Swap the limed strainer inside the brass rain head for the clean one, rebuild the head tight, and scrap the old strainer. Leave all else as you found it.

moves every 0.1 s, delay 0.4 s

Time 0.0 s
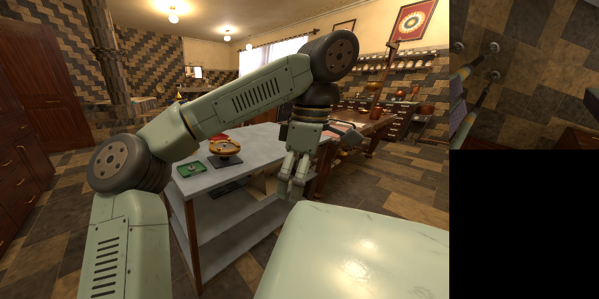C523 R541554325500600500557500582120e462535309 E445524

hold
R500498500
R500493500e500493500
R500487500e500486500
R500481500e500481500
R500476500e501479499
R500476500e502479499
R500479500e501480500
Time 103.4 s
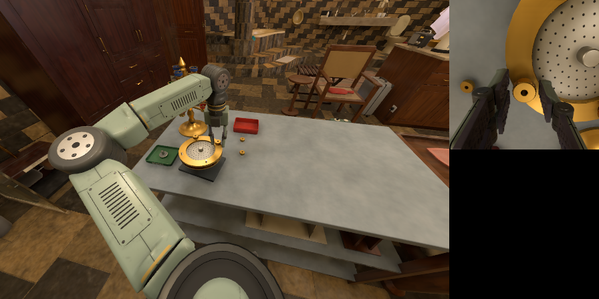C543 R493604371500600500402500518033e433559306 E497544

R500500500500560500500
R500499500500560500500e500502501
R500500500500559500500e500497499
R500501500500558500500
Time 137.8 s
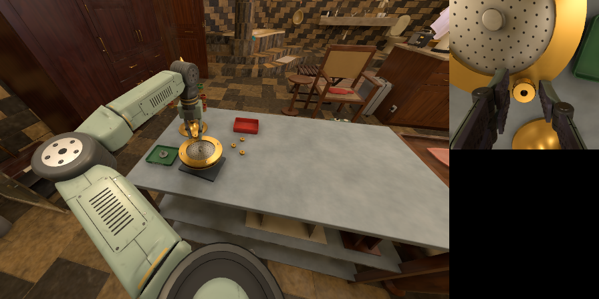C543 R468604381500600500400500510033e429560302 E497544

R500500500500560500500e501494499
R500500500500559500500
R500500500500559500500
R500501500500560500500e500503502
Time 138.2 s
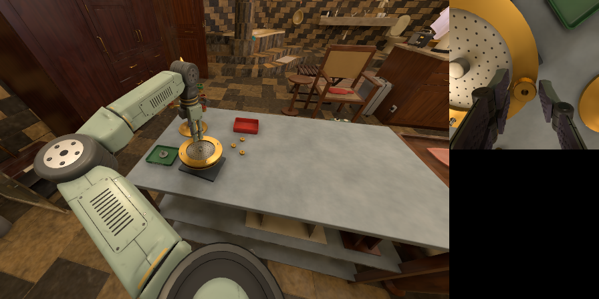C543 R468604381500600500446500584033e429561302 E497544

R500500500500559500500e501493499
R500499500500545500467
R500500500500522500500
hold
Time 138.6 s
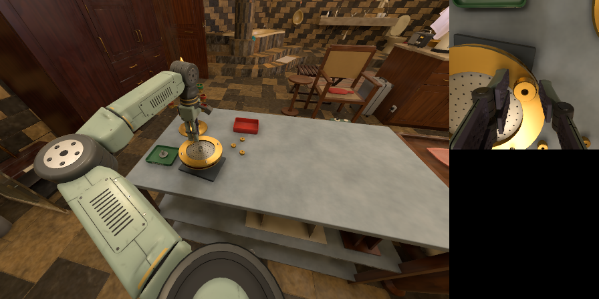C543 R468604381500600500532500595033e429561302 E497544

R500500500
hold
hold
hold
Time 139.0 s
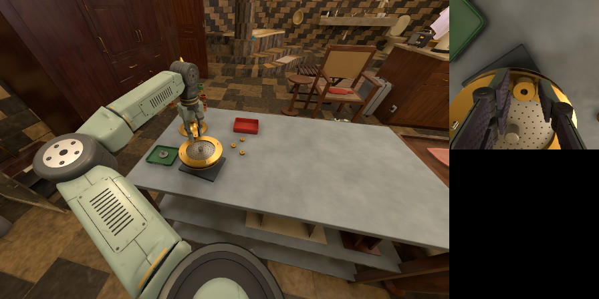C543 R468604381500600500583500556029e429561302 E497544

hold
R500500500500487500500
R500500500500463500500
R500500500500447500500
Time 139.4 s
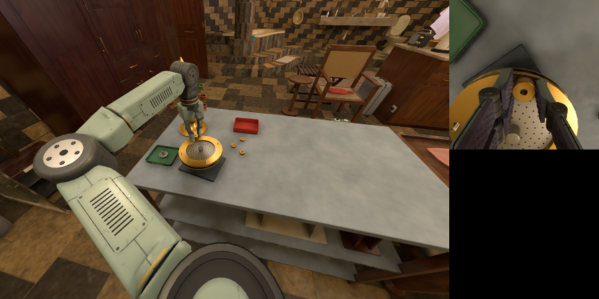C543 R468604381500600500583500556023e429561302 E497544

R500500500500441500500
R500500500500441500500
R500500500500440500500e503485496
R500500499500440500500
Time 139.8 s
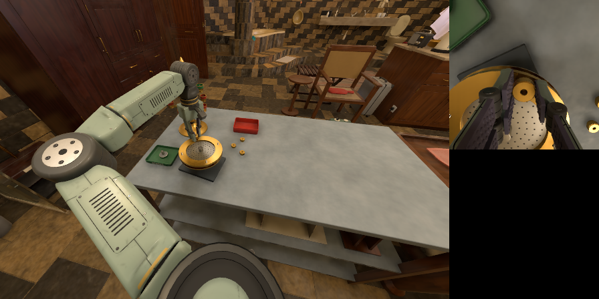C543 R468604381500600500566500575023e429559301 E497544

R500500499500440500500
R500500499500440500500
R500500499500440500500e500500500
R500500499500441500500
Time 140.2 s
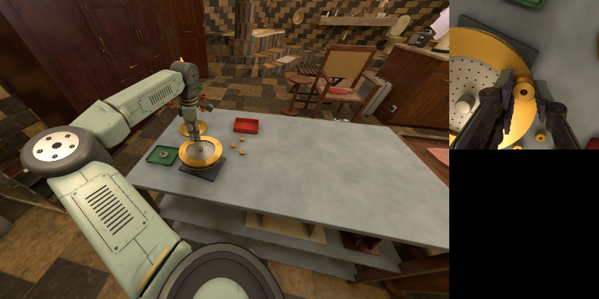C543 R468604381500600500483500599023e430554300 E497544

R500500499500441500500e501497500
R500500499500441500500e500501501
R501500499500441500500
R501500499500441500500e499504501
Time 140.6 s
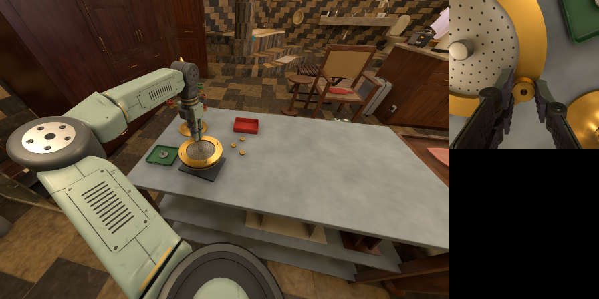C543 R468604381500600501412500547023e431550299 E497544

R501500499500441500500
R501500499500440499500e501497500
R501500500500440500500e499503500
R501500500500441500500
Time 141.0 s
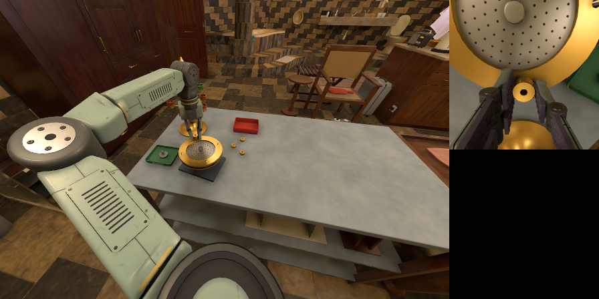C543 R468604381500600500408500461023e432549299 E497544

R501500500500441499500e500501501
R501500500500441500500e499503501
R501500500500440500500
R501500500500455500500
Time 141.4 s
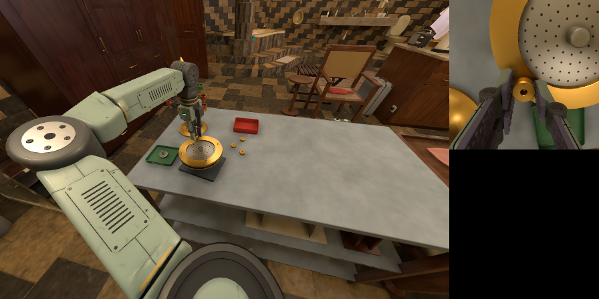C543 R468604381499600500473500404022e431550299 E497544

R500500500500479500500
hold
hold
R500500500500500500510
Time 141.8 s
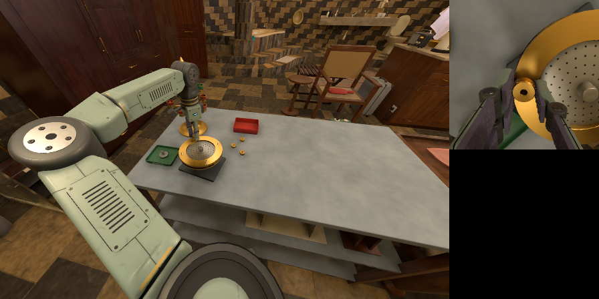C543 R468604381500600500559500419022e432549299 E497544

hold
hold
hold
R500500500500504500500
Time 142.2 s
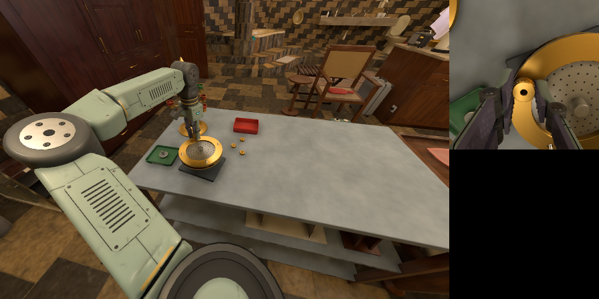C543 R468604381500600500573500432022e432548299 E497544

R500500500500525500500
R500500500500547500500
R500500500500558500500
R500500500500559500500
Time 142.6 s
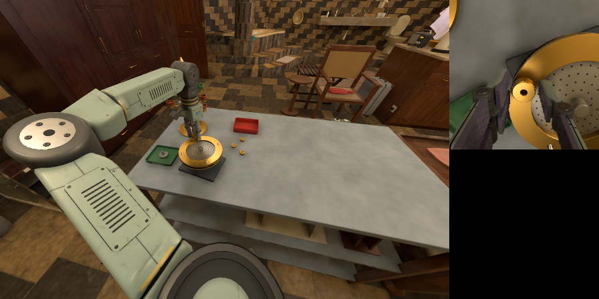C543 R468604381500600500573500432033e432548299 E497544

R500500500500558500500
R501500500500559500500
R500500500500559500500e497515504
R500500500500559500500
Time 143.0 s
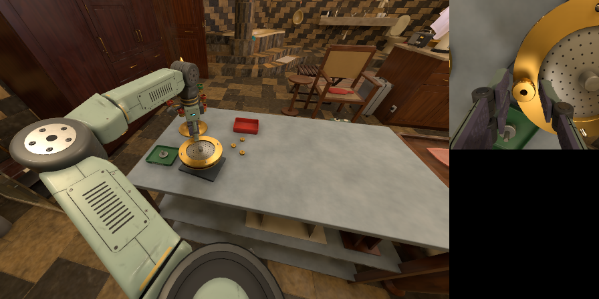C543 R468604381500600500522500402033e431551299 E497544

R500501500500558500500
R500500500500558500500
R500500500500559500500
R500500501500560500500e501498500
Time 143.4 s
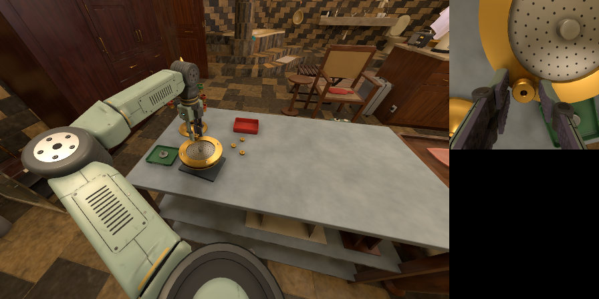C543 R468604381500600500438500422033e429557301 E497544

R500500500500560500500
R500500500500560500500
R500500500500559500500
R499500500500558500500e501494499
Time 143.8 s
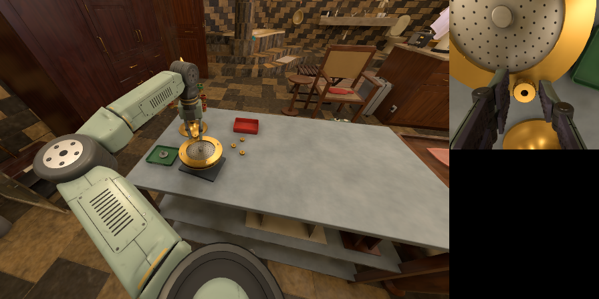C543 R468604381500600500400500499033e429561302 E497544

R500500500500559500500
R500500500500559500500
R500501500500560500500e500503502
R500500500500560500500e501493499
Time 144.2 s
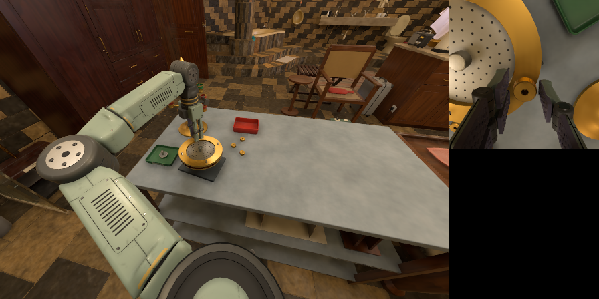C543 R468604381500600500437500578033e429562302 E497544

R500499500500560500500
R500500500500556500467
R500501500500534500500
R500500500500512500500
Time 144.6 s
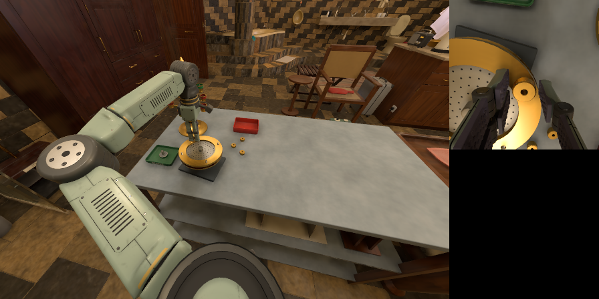C543 R468604381500600500521500598033e429562302 E497544

hold
hold
hold
hold
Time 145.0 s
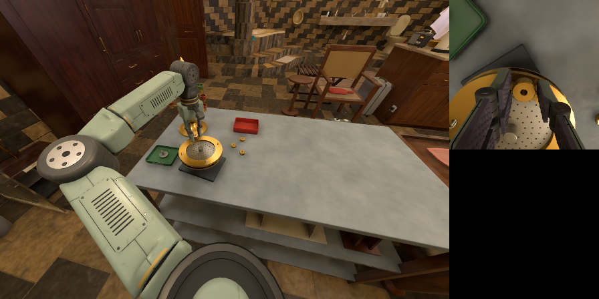C543 R468604381500600500582500558025e429562302 E497544

hold
hold
hold
hold
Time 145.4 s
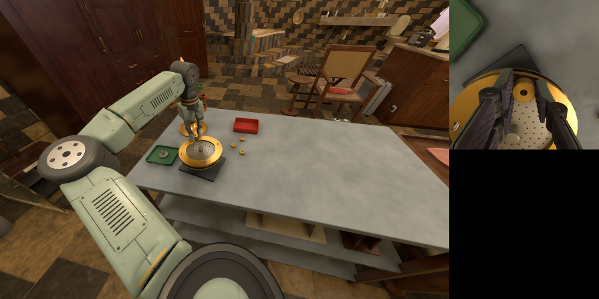C543 R468604381500600500583500556023e429562302 E497544

hold
R500498500
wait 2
R500498500500475500500
R500498500500450500500
R500498499500442500500
R500498499500442500500
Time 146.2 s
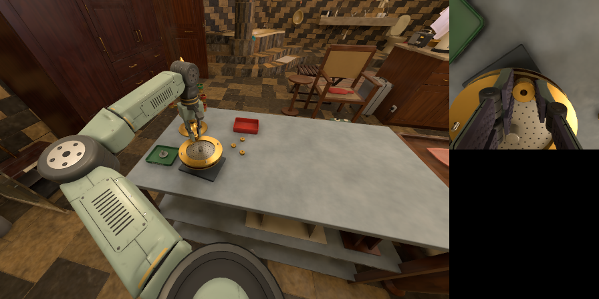C543 R468604381500600500583500557023e429562302 E497544

R500498499500442500500
R500498499500441500500e503485496
R500498499500440500500
R500498499500440500500
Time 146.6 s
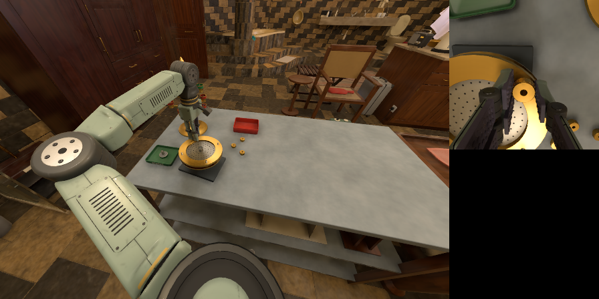C543 R468604381500600500526500596023e429559301 E497544

R501498499500441500500
R501498499500442500500e503489498
R501498499500442500500e500499500
R501499499500441500500
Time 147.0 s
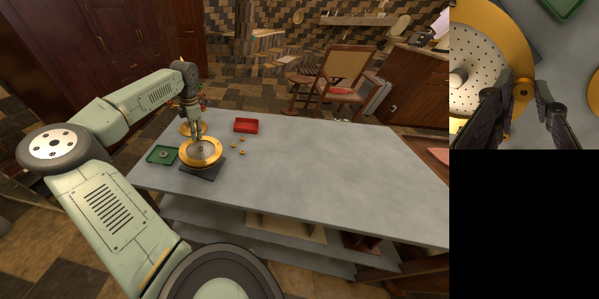C543 R468604381500600500441500581023e430553300 E497544

R501499499500441500500e501500502
R501499499500440500500e500502501
R501499499500441500500
R501499499500441500500e500501501
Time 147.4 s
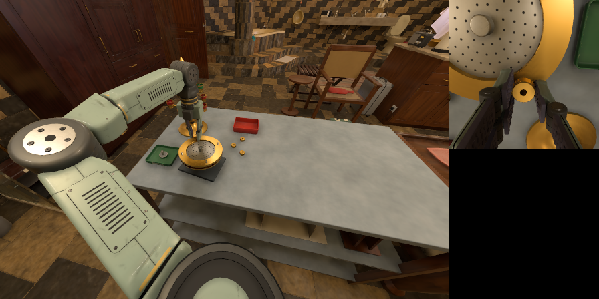C543 R468604381500600500400500505023e431550299 E497544

R501499500500441500500
R501499500500441500500e501500502
R501498500500442500500e500503502
R501497500500440499500
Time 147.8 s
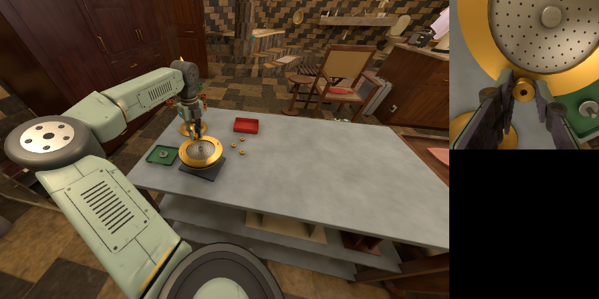C543 R468604381500600501434500425023e431549299 E497544

R501496500500441500500
R501495500500445500500
R501495500500465500500
R500499500
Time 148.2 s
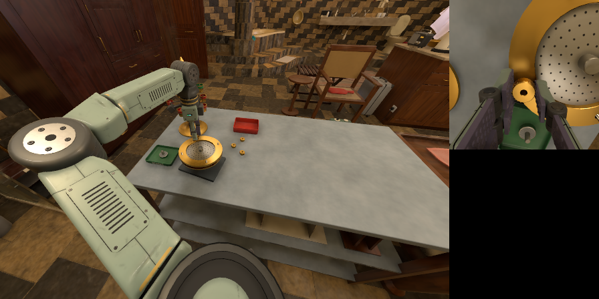C543 R468604381500600500518500402023e431550299 E497544

hold
hold
hold
hold
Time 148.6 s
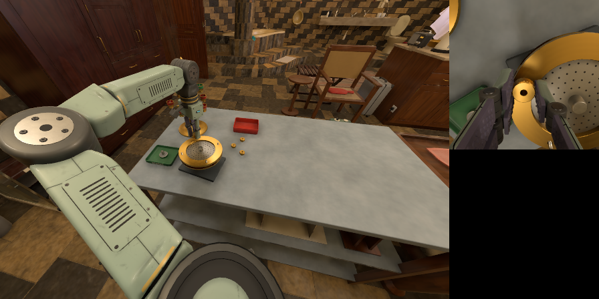C543 R468602381500600500573500432023e433545298 E497544

hold
R500501500
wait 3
R500492500500508500500
R502484500500516500500
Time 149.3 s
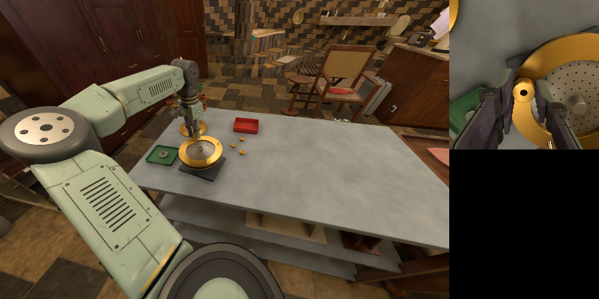C543 R468603381500600500573500432023e433545298 E497544

R511478503500520500500
R523478507500520500500
R535487514500520500500
R542499520500520500500
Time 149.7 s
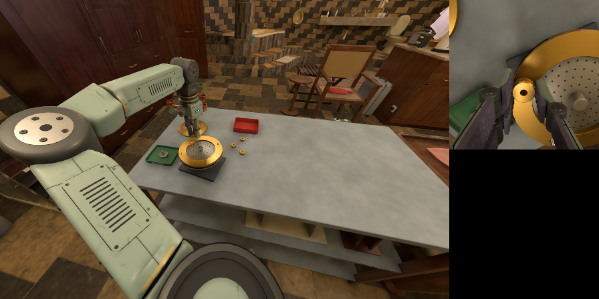C543 R468601381500600500567500426023e433545298 E497544

R542511525500520500500
R538519528500519500500
R533526529501519500500
R528532529501520499500
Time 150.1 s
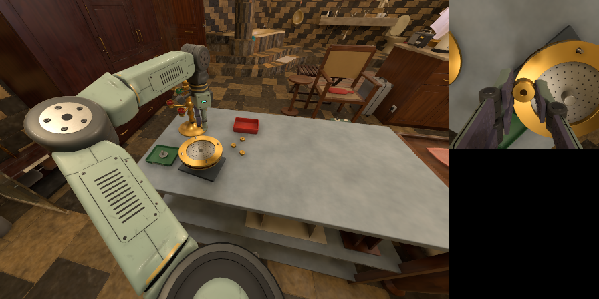C543 R480594386500600500541500409023e439543304 E497544

R521537527501519499500
R517541525501520500500
R511545520501520500500
R505543513501518500500
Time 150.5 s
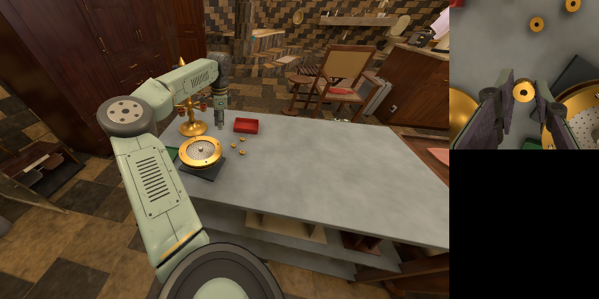C543 R496603398500600499512499401023e451550319 E497544

R501534506501511500500
R500522502
R499510500
R499503499500500500521
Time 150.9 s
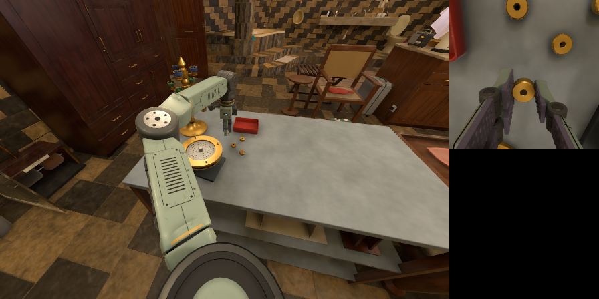C543 R503621407500600499482499402023e460561328 E497544

hold
R500501500
hold
hold
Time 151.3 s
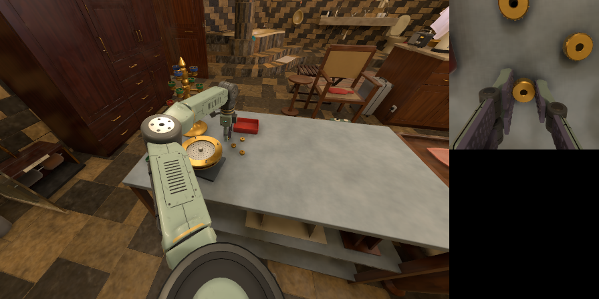C543 R503629409500600500476500403023e460566329 E497544

hold
hold
hold
R500487500500503500500
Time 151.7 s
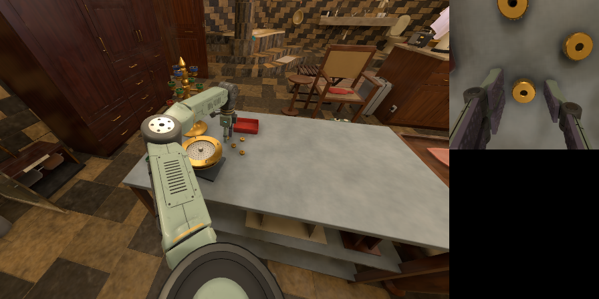C543 R503630408500600500476500403044e460566329 E497544

R499472499500507500497
R497458495500512499500
R494451490500516499500
R489453481500520500500
R483460472500524501500e476483480
R477468464500526500500
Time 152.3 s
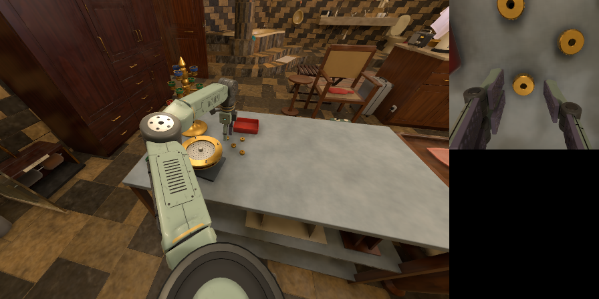C543 R503624408500600500471500404044e460564329 E497544

R474477459499526500500
R473484455499526500500
R472489454499525500500
R470494453498522500500
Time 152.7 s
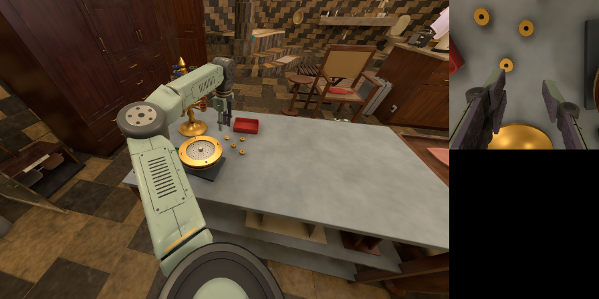C543 R498604400500600501444500417041e453554322 E497544

R471499454498519500500
R477504463499514500500
R484506473499509500500
R491505485
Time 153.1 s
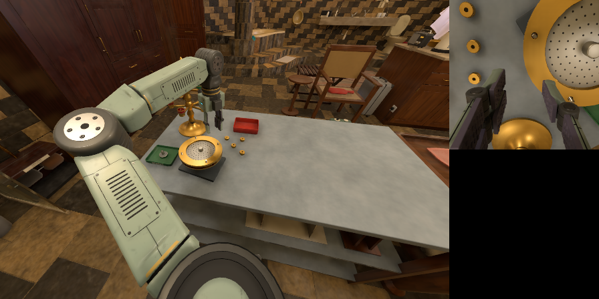C543 R486596381500600501416500445041e437551307 E497544

R497503495
hold
hold
R500512501
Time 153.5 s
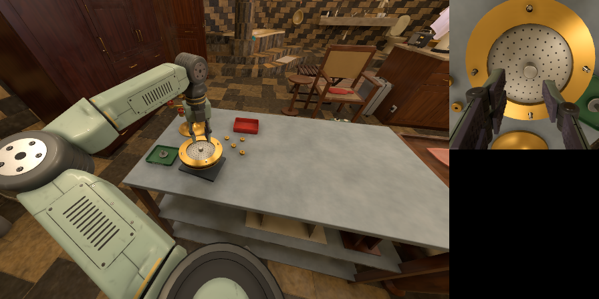C543 R476596365500600501406500465041e426552292 E497544

R500523501500500499500
R500524501
R500519500
R500511500
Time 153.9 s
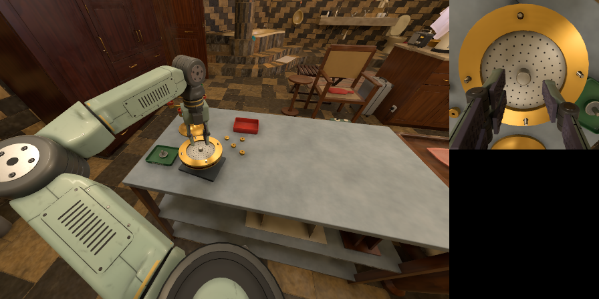C543 R476597364500600500406500466041e425553291 E497544

R500503500500500500500
hold
R500499500500500500460
hold
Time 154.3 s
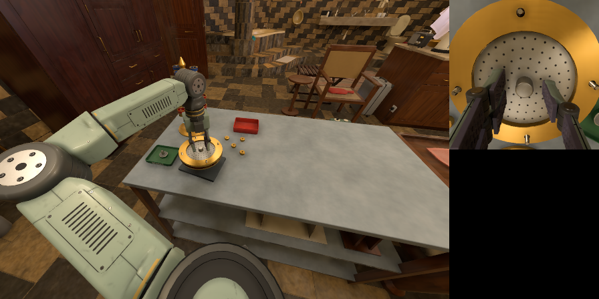C543 R476606364500600500406500466041e423557291 E497544

hold
hold
hold
hold
hold
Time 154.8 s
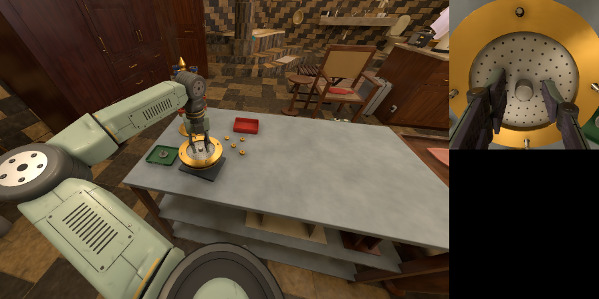C543 R476607364500600500406500466038e423558291 E497544

hold
hold
hold
hold
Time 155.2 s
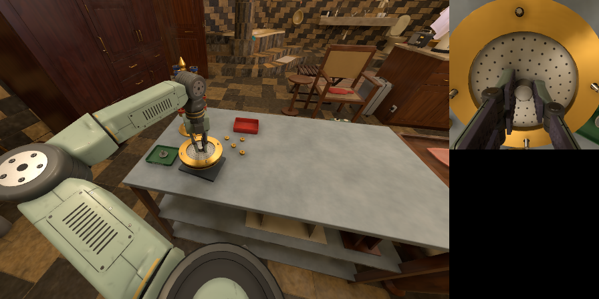C543 R476607364500600500406500466019e423558291 E497544

hold
R500493500
R500485500
R500473500
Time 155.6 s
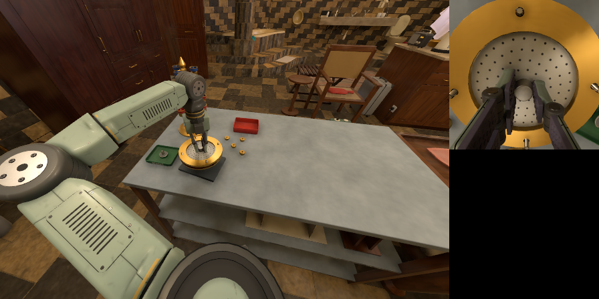C543 R476607364500600500406500465018e423558291 E497544

R502464499e506487502
R513465497
R524472494
R536480490
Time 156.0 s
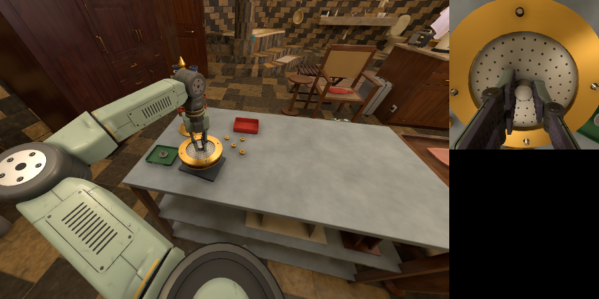C543 R476604364501600500406500466018e424556291 E497544

R545488488
R548496488
R548500488
R548505487
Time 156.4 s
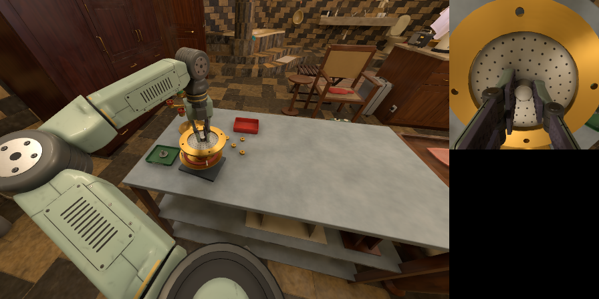C543 R481591363500600500406500465018e427550293 E497544

R546508487
R546514488e519502523
R543519489e518517529
R538526490e516521528
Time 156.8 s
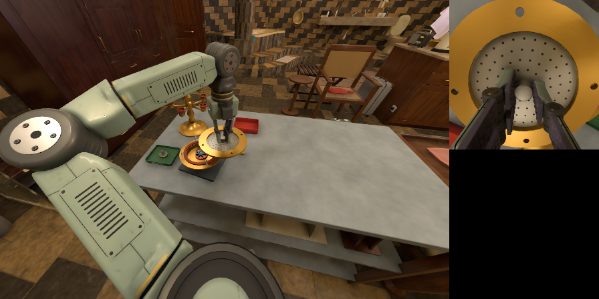C543 R501589357500600500406500466018e434545300 E497544

R533532491
R526537493
R519542495
R511543497
